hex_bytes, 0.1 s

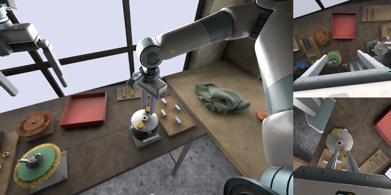R 9 445 365, 0 100 0, -69 0 73, 32. L -325 264 304, 0 100 0, 96 0 29, 128. Base. Camera 1388, 0 72 70, 100 0 0

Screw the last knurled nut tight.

800800800805801550C04800800800800800800000800800800
